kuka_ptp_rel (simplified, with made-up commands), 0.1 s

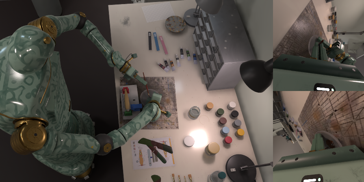R joints 58 2 -58 49 86 -50 -123, 612 79 17, 27 69 -67, -24 -62 -74, 0. L joints 37 49 -62 108 9 -29 126, 541 149 63, 76 -48 -44, 12 -56 82, 4. Torso joints 286. Base. Camera 422 -522 1354, 5 43 -90, 100 -6 3

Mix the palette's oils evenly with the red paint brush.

R: PTP_REL {A1 0.00, A2 0.01, A3 0.03, A4 -0.03, A5 0.06, A6 -0.01, A7 -0.07}
L: PTP_REL {A1 -0.18, A2 -0.80, A3 0.08, A4 0.25, A5 -0.03, A6 -1.06, A7 0.10}
L: GRIP(0.0)
